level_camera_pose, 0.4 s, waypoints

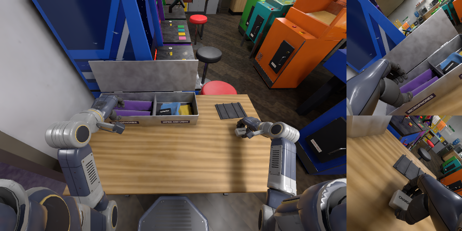R 371 624 376, -2 100 8, -16 -8 98, 35, tips 16 19 124, 21 70 125, 4 69 125, -12 69 122, -28 67 110. L -219 421 350, 4 91 42, -7 42 -90, 32, tips 15 -23 125, 21 -71 125, 4 -70 125, -12 -70 122, -27 -73 109. Base. Head 0 52. Camera 644, 0 79 61, 100 0 0
R593656344498600508484492598035t500500500i500500500m500500500r500500500l500500500 L445605337504591542493542410032t500500500i500500500m500500500r500500500l500500500 B500500500 E500500

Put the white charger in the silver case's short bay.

R591642345498599510484489598021t500515497i500492498m500495499r499497500
